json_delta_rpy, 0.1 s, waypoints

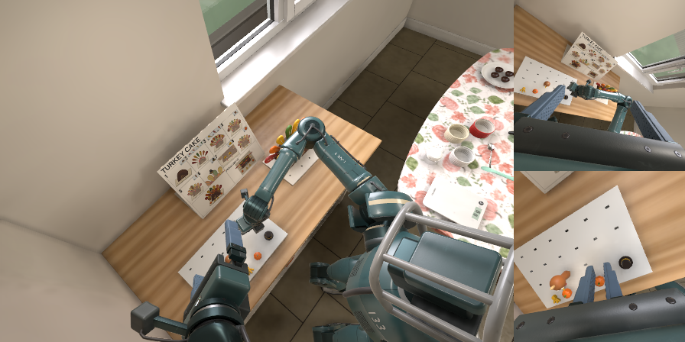R 450 -225 148, 17 -2 -98, -79 -60 -12, 16. L 449 -23 651, 22 -74 -63, -51 -65 57, 110. Base. Camera 338 65 1114, 9 -47 -88, -100 -4 -8

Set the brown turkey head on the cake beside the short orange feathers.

{"right": {"position": {"x": 20.7, "y": 33.0, "z": 1.7}, "rotation": {"roll": -2.5, "pitch": 1.3, "yaw": 4.8}}, "left": {"position": {"x": -1.1, "y": -0.1, "z": 0.8}}, "base": {"forward": 0.1, "left": 0.1, "turn_left": 0.0}}
